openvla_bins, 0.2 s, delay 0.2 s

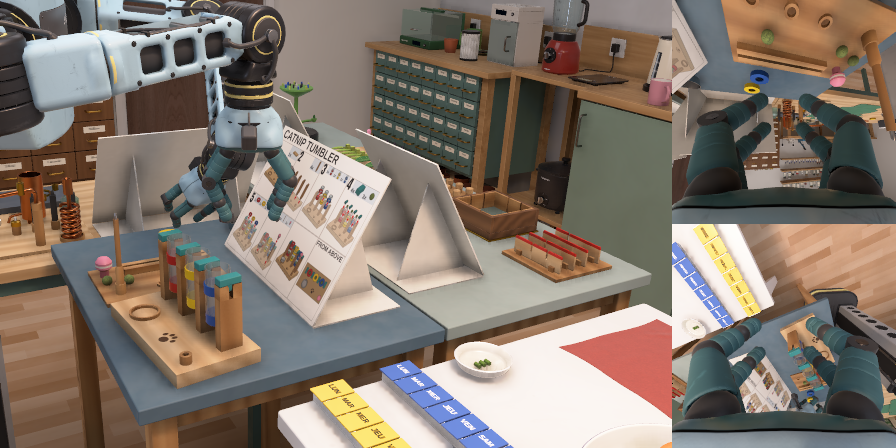R -112 -23 965, -3 93 37, -99 1 -12, 45, tips 18 -31 131, 19 30 131, -19 31 131, -19 -30 131. L -297 -24 1454, -52 48 70, -70 23 -68, 31, tips 18 23 131, 19 -24 131, -19 -23 131, -19 22 131. Base. Camera 661, 4 -93 -36

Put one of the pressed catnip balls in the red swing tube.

128 128 128 128 128 128 104 128 128 128 128 128 128 128 128 128 128 128 128 128 142 136 128 124 127 66 128 128 128 128 128 128 128 128 128 128 128 128 128 128 128
